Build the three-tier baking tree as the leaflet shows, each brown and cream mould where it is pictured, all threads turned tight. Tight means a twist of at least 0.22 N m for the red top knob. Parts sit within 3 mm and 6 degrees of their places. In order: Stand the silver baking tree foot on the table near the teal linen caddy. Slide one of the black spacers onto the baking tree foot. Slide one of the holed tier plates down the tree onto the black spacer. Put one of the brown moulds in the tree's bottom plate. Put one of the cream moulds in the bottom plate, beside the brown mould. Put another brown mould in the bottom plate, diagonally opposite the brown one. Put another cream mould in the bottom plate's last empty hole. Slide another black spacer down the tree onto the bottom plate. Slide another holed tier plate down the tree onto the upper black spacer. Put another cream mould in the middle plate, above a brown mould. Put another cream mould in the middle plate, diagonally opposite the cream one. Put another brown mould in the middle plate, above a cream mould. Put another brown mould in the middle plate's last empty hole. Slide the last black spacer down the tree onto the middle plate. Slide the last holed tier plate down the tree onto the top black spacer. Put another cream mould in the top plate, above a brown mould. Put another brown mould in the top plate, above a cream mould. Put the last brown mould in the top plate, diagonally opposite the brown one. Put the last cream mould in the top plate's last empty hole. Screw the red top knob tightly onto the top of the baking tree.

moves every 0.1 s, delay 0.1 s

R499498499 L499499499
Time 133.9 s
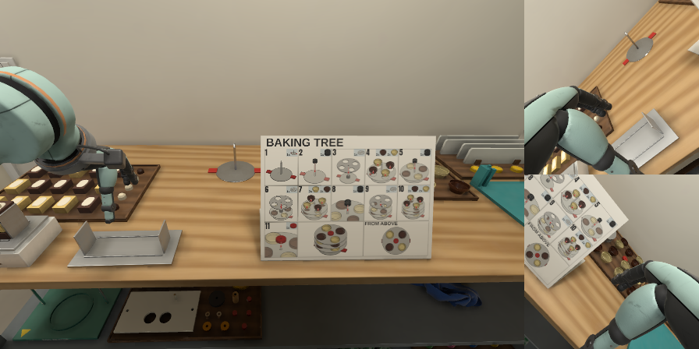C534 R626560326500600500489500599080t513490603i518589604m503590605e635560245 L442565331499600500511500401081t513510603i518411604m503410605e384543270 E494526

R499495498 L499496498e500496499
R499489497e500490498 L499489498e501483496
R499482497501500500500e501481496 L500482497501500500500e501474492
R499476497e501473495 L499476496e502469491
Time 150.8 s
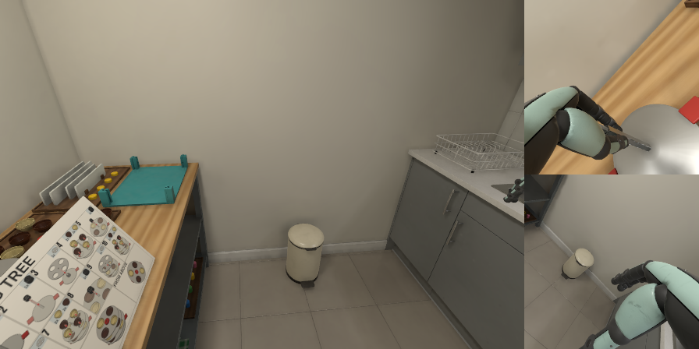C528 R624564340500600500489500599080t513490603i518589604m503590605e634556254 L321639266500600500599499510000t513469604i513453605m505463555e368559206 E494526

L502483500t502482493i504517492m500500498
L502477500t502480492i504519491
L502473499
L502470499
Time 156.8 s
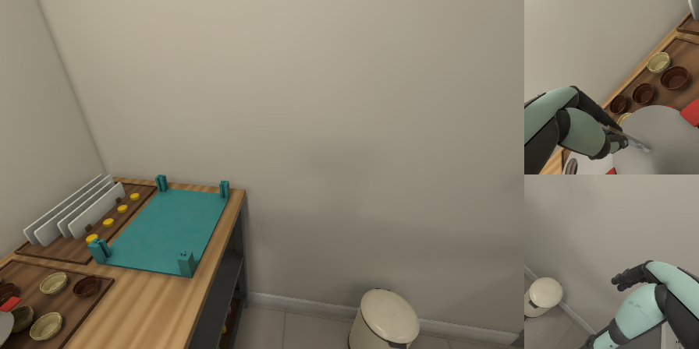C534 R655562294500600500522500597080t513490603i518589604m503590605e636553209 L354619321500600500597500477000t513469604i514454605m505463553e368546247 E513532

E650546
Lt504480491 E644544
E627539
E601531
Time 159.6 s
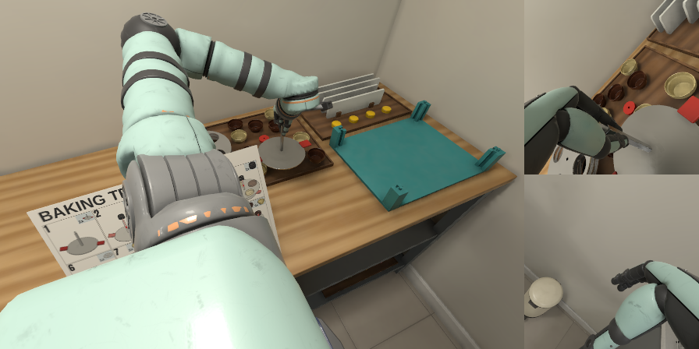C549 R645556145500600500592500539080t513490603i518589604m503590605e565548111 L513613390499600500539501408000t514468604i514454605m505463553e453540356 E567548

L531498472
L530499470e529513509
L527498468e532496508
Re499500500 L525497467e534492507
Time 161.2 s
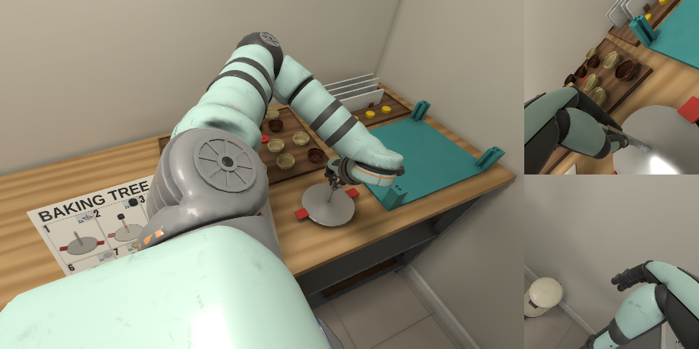C549 R645556145500600500592500539080t513490603i518589604m503590605e565548111 L544627352500600500539500408000t513468604i514454605m505463553e496549363 E567548

hold
hold
hold
hold
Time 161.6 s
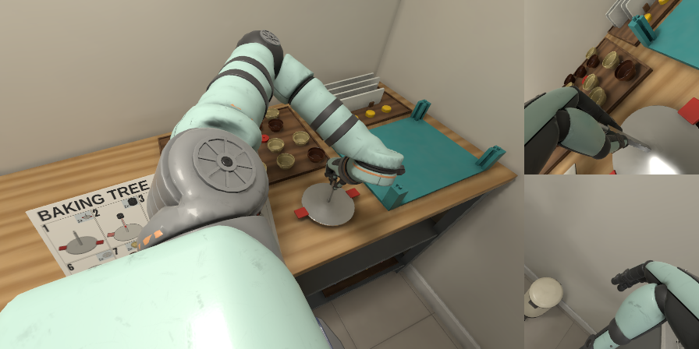C549 R645556145500600500592500539080t513490603i518589604m503590605e565547111 L544627351500600500539500408000t513468604i514454605m505463553e496549363 E567548

hold
L498497500
hold
hold
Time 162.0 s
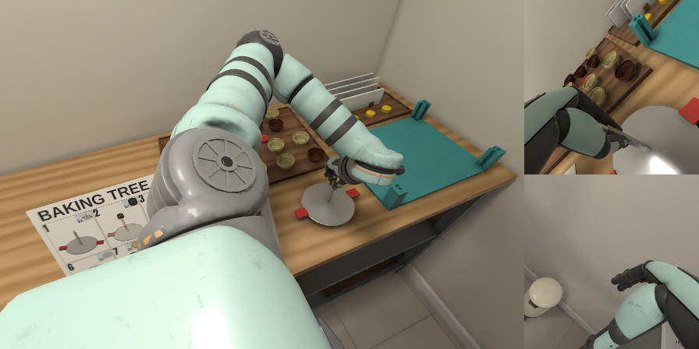C549 R645556145500600500592500539080t513490603i518589604m503590605e565547111 L543627352500600500539500408000t513468604i514454605m505463553e496549363 E567548

hold
L497499503
L496502506e498498500
L496504507e501498499
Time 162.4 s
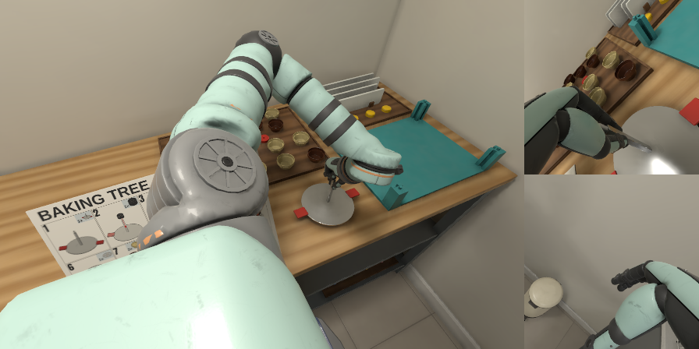C549 R645556145500600500592500539080t513490603i518589604m503590605e565547111 L543628353500600500539500408000t513468604i514454605m505463553e496549363 E567548

L497504506e500498500
L498503503e503500499
L499503500t501486495i503515494e505499499
L499501499t500495498i501505498
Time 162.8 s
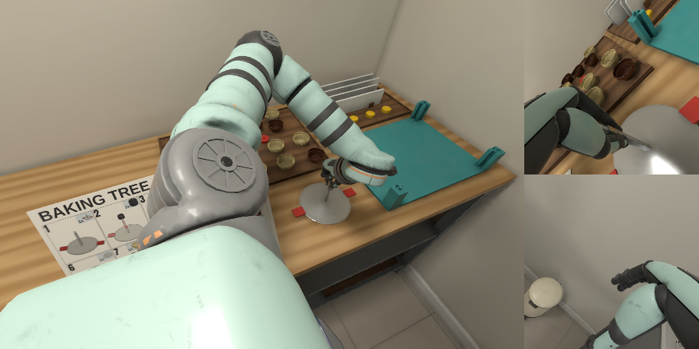C549 R645556145500600500592500539080t513490603i518589604m503590605e565548111 L542631355500600500539500408000t513468604i514454605m505463553e496549363 E567548

Lt500501500i499500500
Lt500502500i498499500
Lt500502500i499499499
L499499500t500502500i500498499
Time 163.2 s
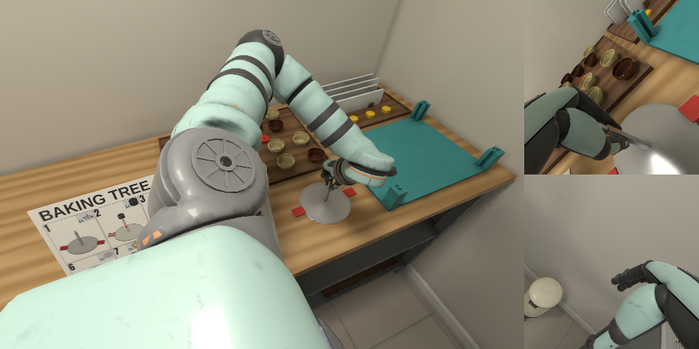C549 R645556145500600500592500539080t513490603i518589604m503590605e565548111 L542631355500600500539500408001t513470604i513451606m505463553e497548363 E567548

Lt499505500i499495499m500500502
Lt499509500i499490500
Lm500501507
Lt500505500i500495500m500501505
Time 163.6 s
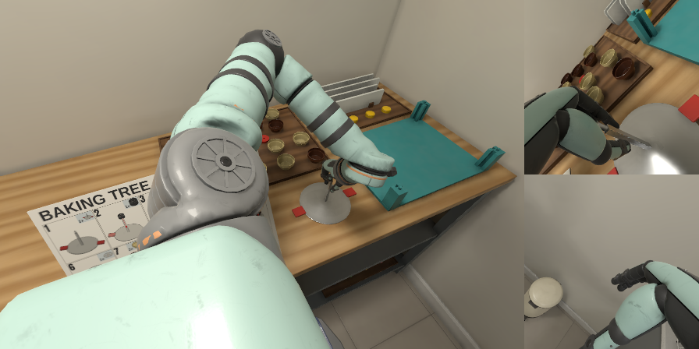C549 R645556145500600500592500539080t513490603i518589604m503590605e565548111 L542631355500600500539500408011t512477604i513444605m505463555e497548363 E567548

Li500499500m500502504
Lm500500503
L499498500m500500503
L499492500m500499503
L499485501m500499503
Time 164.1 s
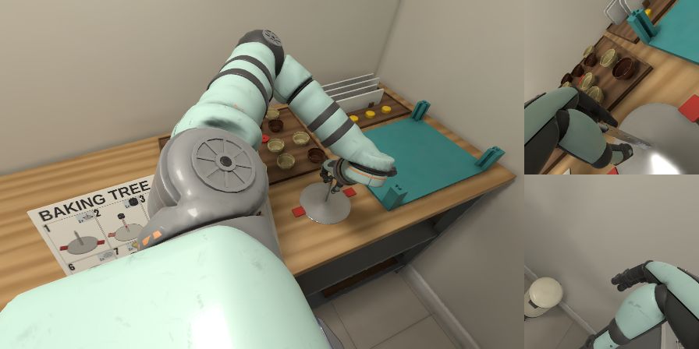C549 R645556145500600500592500539080t513490603i518589604m503590605e565548111 L542631355500600500539500408014t513480604i513441605m505464561e497548363 E567548

L499476500m500499501
L499470500
L499473500
L499481500
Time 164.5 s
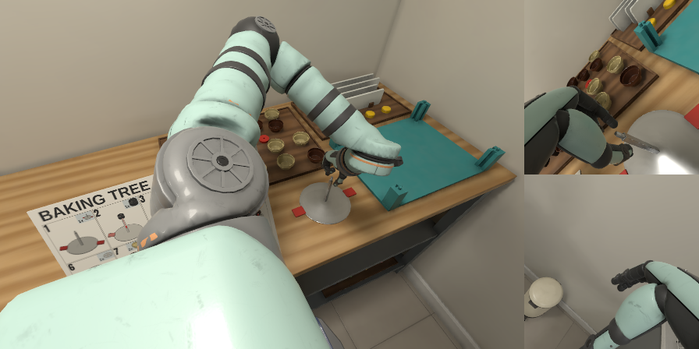C549 R645556145500600500592500539080t513490603i518589604m503590605e565548111 L542622355500600500539500408015t513480604i513441605m505463563e494542363 E567548

L499490500
hold
hold
hold
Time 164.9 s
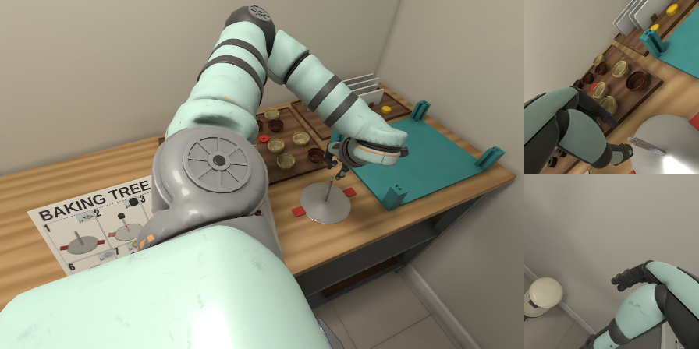C549 R645556145500600500592500539080t513490603i518589604m503590605e565548111 L543617355500600500539500408015t513480604i513441605m505463563e493540363 E567548

hold
L498499500
hold
L499499501
hold
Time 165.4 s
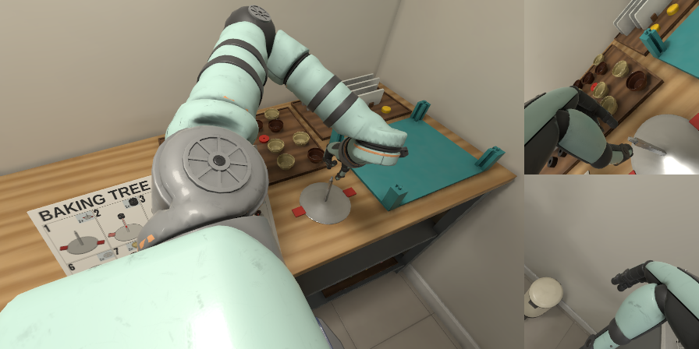C549 R645556145500600500592500539080t513490603i518589604m503590605e565548111 L542617355500600500539500408015t513480604i513441605m505463563e493540363 E567548

hold
hold
Lt500501500i500499500
Lt500507502i501491502m499499508
Lt500518501i500481501m499492526
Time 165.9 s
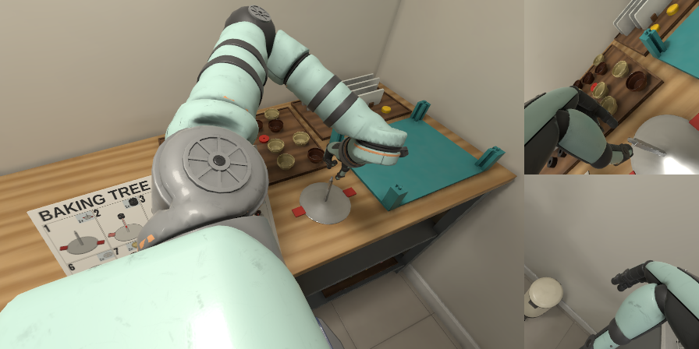C549 R645556145500600500592500539080t513490603i518589604m503590605e565548111 L543617355500600500539500408016t512480604i513440605m505463563e493540363 E567548

Lt500525499i502475499m498469539
Lt500523497i502480497m499450532
Li502488498m499456516
Li503495499m500477502
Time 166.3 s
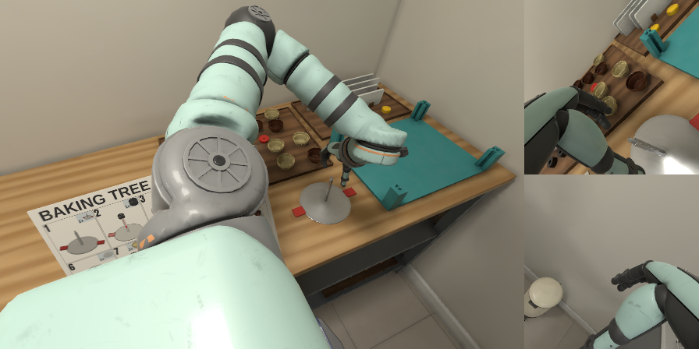C549 R645556145500600500592500539080t513490603i518589604m503590605e565548111 L543617355500600500539500408073t512506604i515414605m503427605e493540363 E567548

Lm500491499
Li502500500
hold
hold
hold
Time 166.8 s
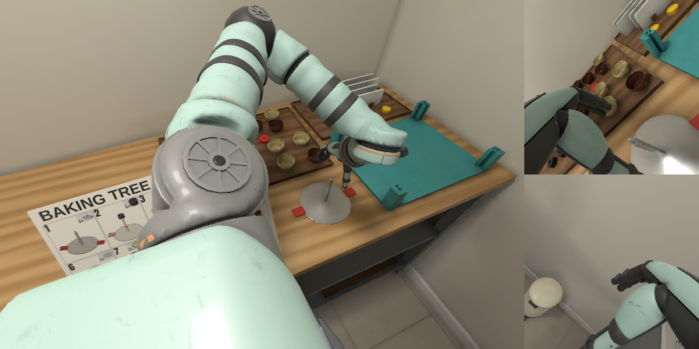C549 R645556145500600500592500539080t513490603i518589604m503590605e565548111 L543617355500600500539500408081t512510603i518411604m503411605e493540363 E567548

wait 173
L498493501t500491501i500508501m500504500
L495487502501499499500t500485501i500513501m500510500
L486485509501495498500t500484501i500515501m500513500
L475487518501492497500t500486500i500512500m500512500
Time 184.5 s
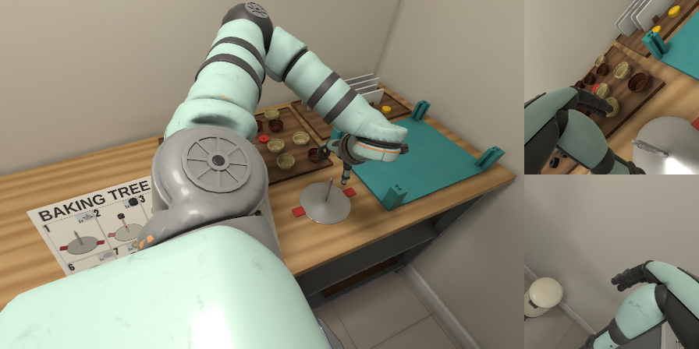C549 R645556145500600500592500539080t513490603i518589604m503590605e565548111 L542614355501600500539500408073t512502604i518419605m503415605e491538363 E567548

L466494525502489496500t500494500i500506500m500512500
L460502530503486496500t500495500i500505500m500505500
L458507531503485496500i500504500m500505500
L458507532504485495500i500502500m500501500
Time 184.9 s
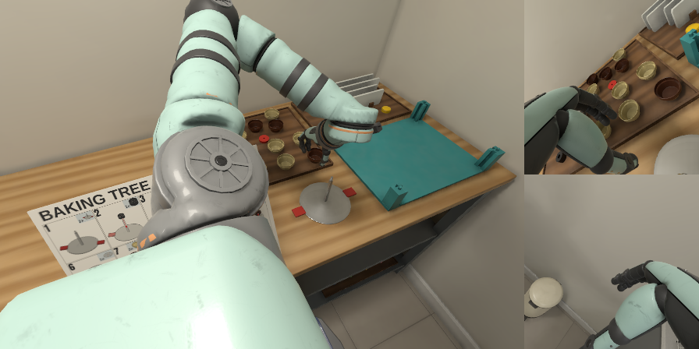C549 R645556145500600500592500539080t513490603i518589604m503590605e565548111 L529612366506600504554500416048t512490604i518430605m503429605e476534362 E567548

L458507531504486496500t501491500i500505500m500503500
L458506530504486496500t500499500i500501500m500501500
L459506530505485496500t501492499i500506499m500504499
L458507531505485496500t500503500i500499500m500502500
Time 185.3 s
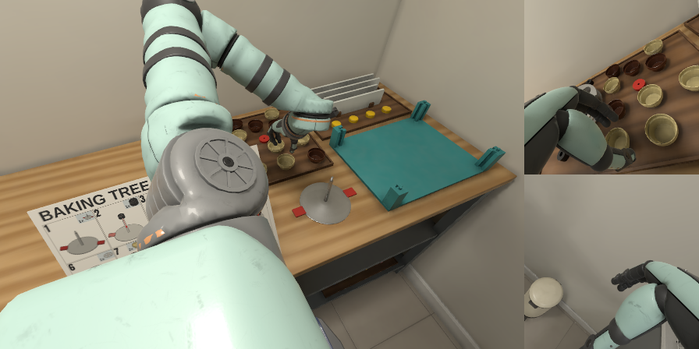C549 R645556145500600500592500539080t513490603i518589604m503590605e565548111 L511616379511599511571500430039t513485604i518435605m504432605e462530358 E567548

L458507531505486497500
L459506530505486497500
L459506530505485497500
L459507531505485497500
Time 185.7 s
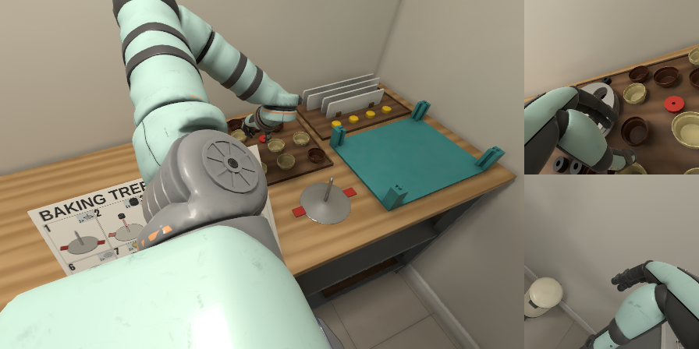C549 R645556145500600500592500539080t513490603i518589604m503590605e565548111 L493619393513597520585500447040t513487604i518434605m504434605e456527355 E567548

L459507530506486498500
L459507530506486498500
L460507530506486498500
L460507530506485499500
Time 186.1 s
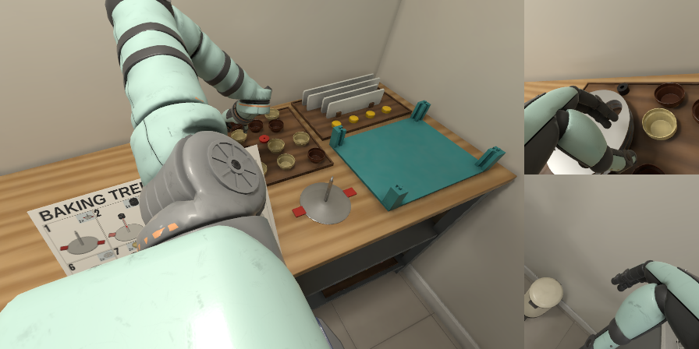C549 R645556145500600500592500539080t513490603i518589604m503590605e565548111 L474623407511594531595500468041t513487604i518434605m504434605e455527354 E567548

L460506530506485499500
L460507530506486500500
L461508530506486500500
L462510529506486500500
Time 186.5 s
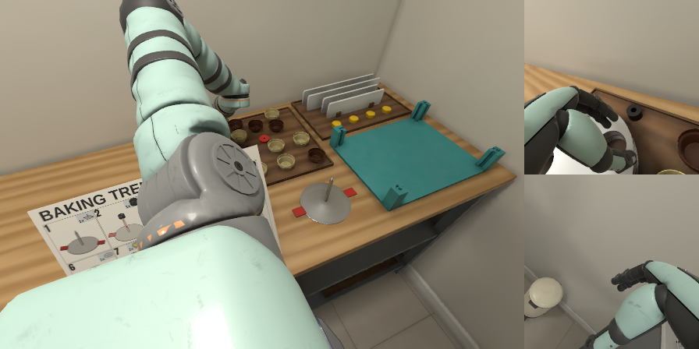C549 R645556145500600500592500539080t513490603i518589604m503590605e565548111 L456627421504591541599500490041t513487604i518434605m504434605e458532357 E567548

L467513525505488500500e518526510
L474516520504490501500e518529508
L486514512503494501500
L493512504
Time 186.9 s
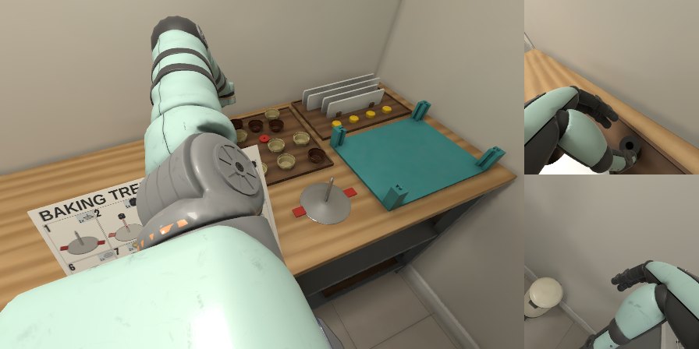C549 R645556145500600500592500539080t513490603i518589604m503590605e565548111 L441632433496588547600500508041t513487604i518434605m504434605e464544361 E567548

L498507500501499500500
hold
hold
hold
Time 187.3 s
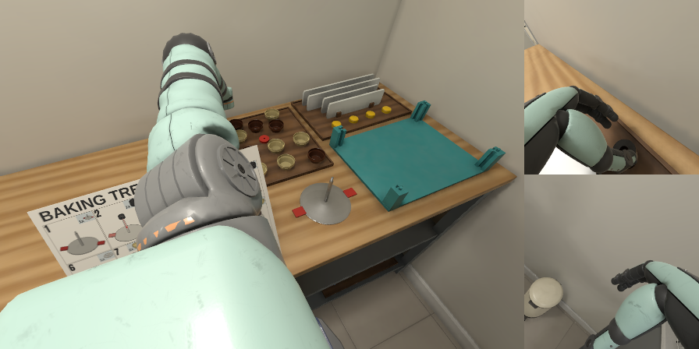C549 R645556145500600500592500539080t513490603i518589604m503590605e565548111 L439636434495587549599500511041t513487604i518434605m504434605e466548362 E567548

hold
hold
L500498500
L501498500
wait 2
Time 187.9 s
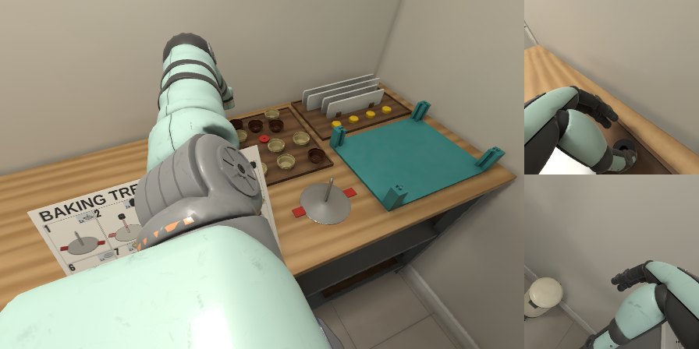C549 R645556145500600500592500539080t513490603i518589604m503590605e565548111 L440636434495587549599500511041t513487604i518434605m504434605e466548362 E567548

hold
L499503499
L498509499
L498516499
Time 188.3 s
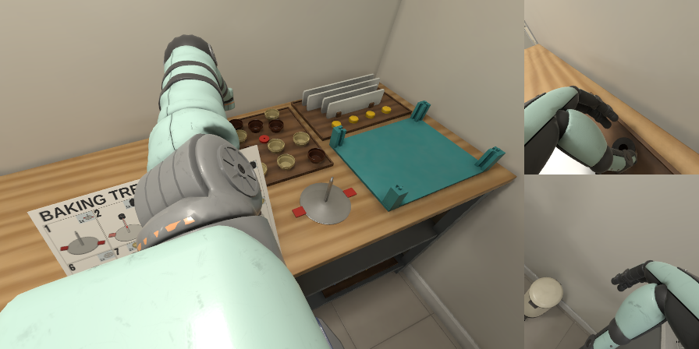C549 R645556145500600500592500539080t513490603i518589604m503590605e565548111 L440638434495587549599500511041t513487604i518434605m504434605e466549362 E567548

L498519500t500497500i500503500m500503500
L499516500t500495500i500505500m500505500
L500511499i500505500m500505500
L500505499t500496500i500505500m500505500
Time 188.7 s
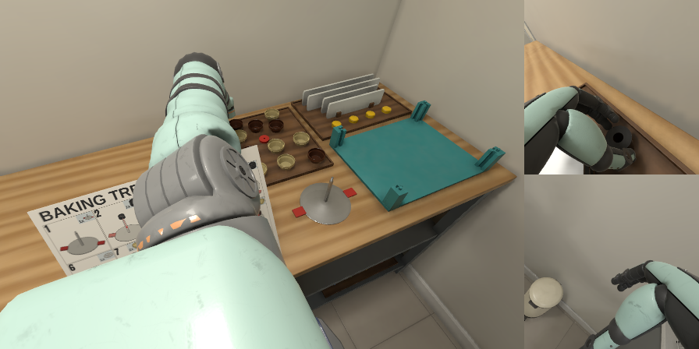C549 R645556145500600500592500539080t513490603i518589604m503590605e565548111 L439645434495587548599500511035t513484604i518437605m504437605e468557362 E567548

Lt500496500i500505500m500505500
Li500505500m500505500
L500500499t500496500i500506500m500505500
Lt500499500i500501500m499500500
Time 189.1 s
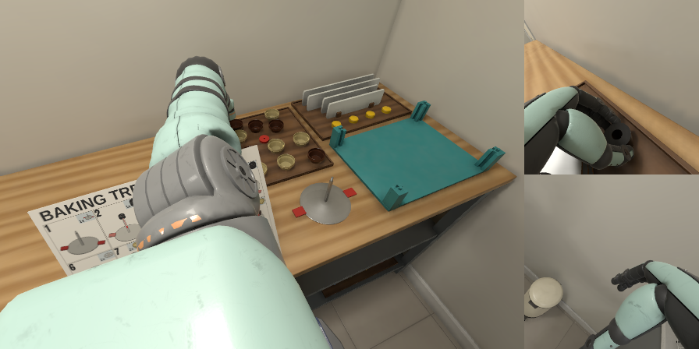C549 R645556145500600500592500539080t513490603i518589604m503590605e565548111 L439646434495587549599500511027t513482605i518442606m504442605e469558362 E567548

Lt500495499i500503499m500501500
L500499500t500493499i500503499
L500493500t500492499i500505499m500502500
L500485499t500493499
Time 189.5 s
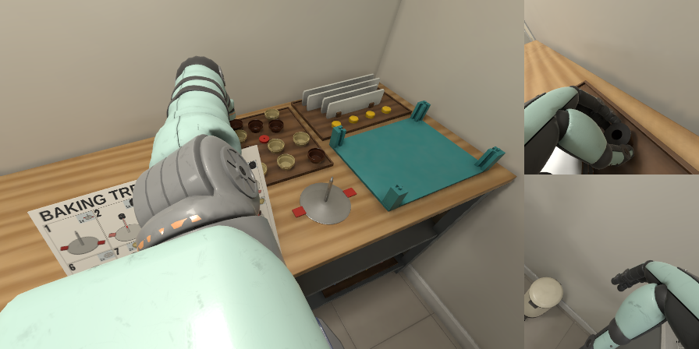C549 R645556145500600500592500539080t513490603i518589604m503590605e565548111 L439646434495587548599500511026t513481604i518443606m504442605e469558362 E567548

L504472496m500503499
L510462491
L520460483
L529464475
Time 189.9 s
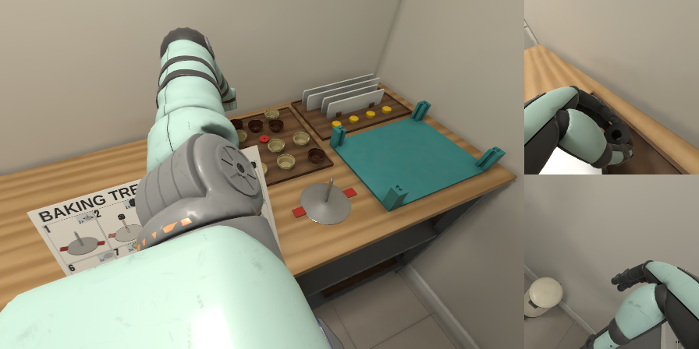C549 R645556145500600500592500539080t513490603i518589604m503590605e565548111 L443634431495587549599500511025t513480605i518443606m503443605e466546361 E567548

L536472471499499500500
L540480469
L541486469
L542490468500499500500
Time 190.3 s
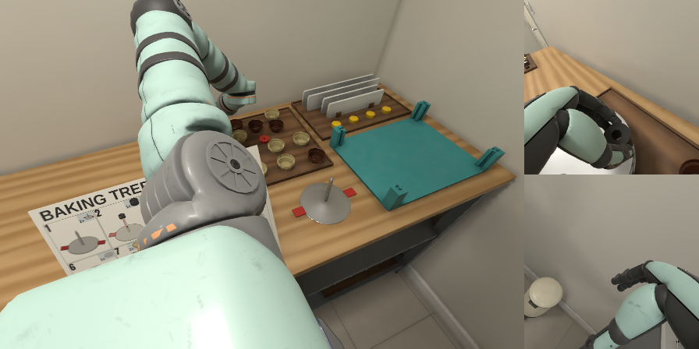C549 R645556145500600500592500539080t513490603i518589604m503590605e565548111 L459623419494587548599500512025t513480605i518443606m503443605e460533358 E567548

L543492467
L543493466
L543493466
L543494467499499500500
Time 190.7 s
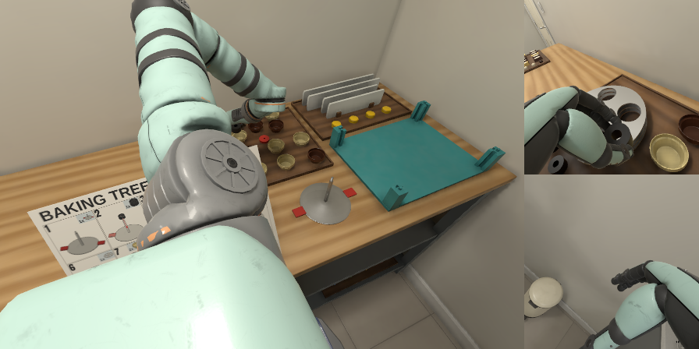C549 R645556145500600500592500539080t513490603i518589604m503590605e565548111 L478620404494587549599500512025t513480605i518443606m503443605e460531358 E567548

L543494467
L542494466
L542493466500499500500e528506507
L543493467e532506507
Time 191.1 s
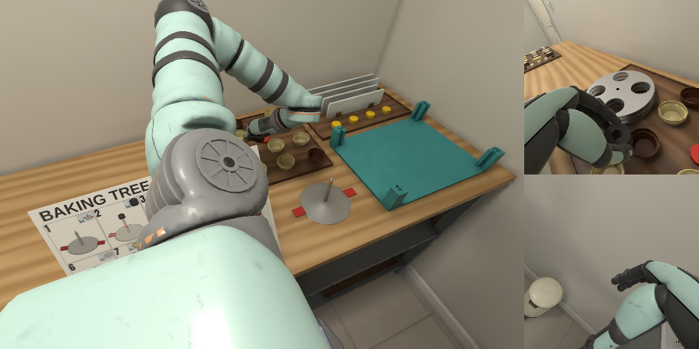C549 R645556145500600500592500539080t513490603i518589604m503590605e565548111 L497617390493587548599500513025t513480605i518443606m503443605e467534360 E567548

L543493467e533507506
L542494466499499500500e536507504
L542493466e538507502
L542493467e542507499
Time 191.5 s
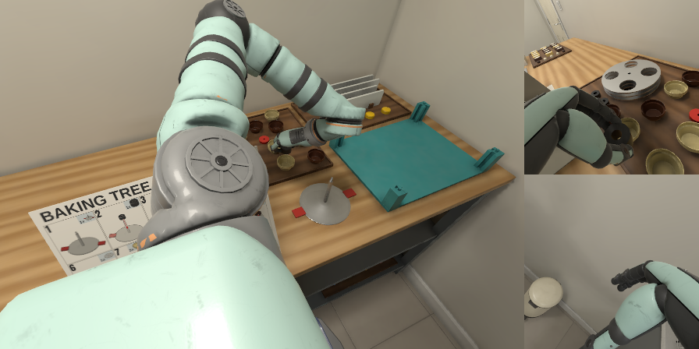C549 R645557145500600500592500539080t513490603i518589604m503590605e565548111 L516615376493587548599500514025t513480605i518444606m503443605e482537363 E567548

L542493467500499500500
L541496467
L538500469
L533505474
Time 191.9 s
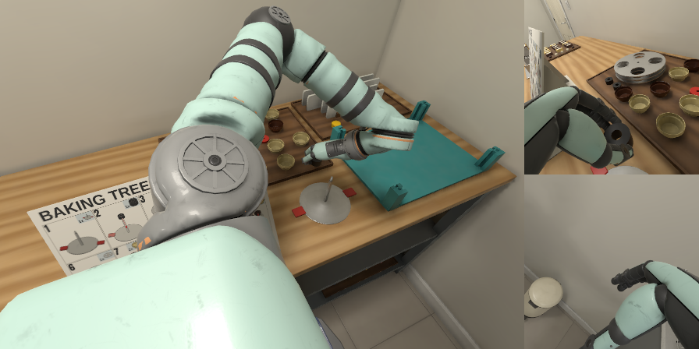C549 R645556145500600500592500539080t513490603i518589604m503590605e565548111 L534613361492587548599501515025t513480605i518444606m503443605e501540362 E567548

L521509483499499499500
L509510492
L501506498
hold
